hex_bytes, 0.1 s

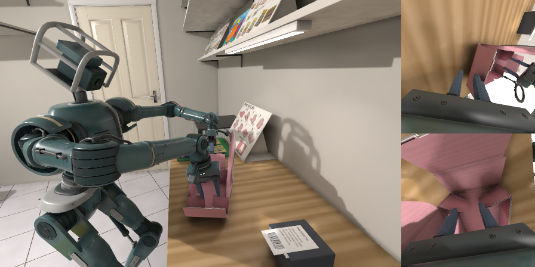R 14 426 623, 19 98 12, -98 17 12, 48. L 36 415 926, -7 74 -66, -7 -67 -74, 24. Base. Camera 500, -1 30 95, 100 5 0

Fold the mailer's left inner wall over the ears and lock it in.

8008008008008008008C67FC88F84579C7FE801BAA800800800
